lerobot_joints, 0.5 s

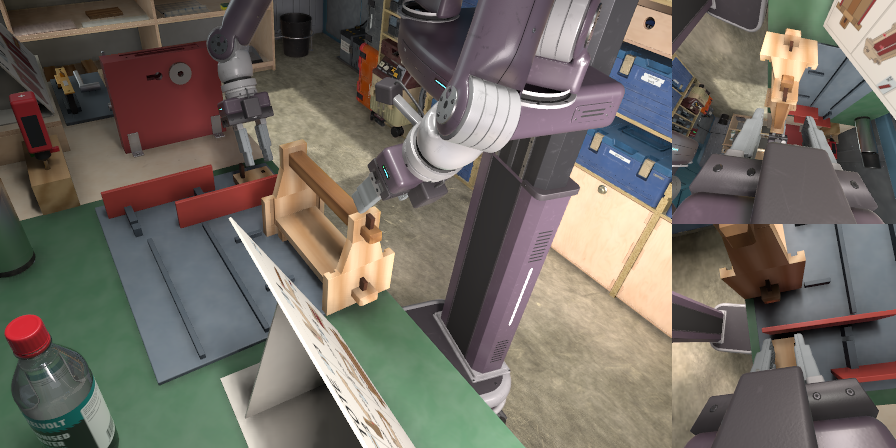R joints 0 37 63 47 42 49 -138, 455 -77 99, -12 51 -85, 97 24 1, 30. L joints 42 16 36 100 39 54 29, 349 297 251, 13 -57 -81, 98 22 1, 56. Torso joints 871. Camera 594 810 656, -26 -73 -63, -95 30 4
{"right_j1.pos": 0.4, "right_j2.pos": 37.0, "right_j3.pos": 63.1, "right_j4.pos": 47.4, "right_j5.pos": 42.3, "right_j6.pos": 49.3, "right_j7.pos": -137.7, "right_grip.pos": 32, "left_j1.pos": 42.4, "left_j2.pos": 16.4, "left_j3.pos": 36.2, "left_j4.pos": 99.8, "left_j5.pos": 39.2, "left_j6.pos": 54.2, "left_j7.pos": 28.9, "left_grip.pos": 60, "t1.pos": 871.5}

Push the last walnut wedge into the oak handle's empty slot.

{"right_j1.pos": 3.7, "right_j2.pos": 41.6, "right_j3.pos": 57.0, "right_j4.pos": 44.8, "right_j5.pos": 29.0, "right_j6.pos": 47.3, "right_j7.pos": -130.6, "right_grip.pos": 32, "left_j1.pos": 42.4, "left_j2.pos": 16.3, "left_j3.pos": 36.2, "left_j4.pos": 99.8, "left_j5.pos": 39.2, "left_j6.pos": 54.2, "left_j7.pos": 28.9, "left_grip.pos": 60, "t1.pos": 871.5}
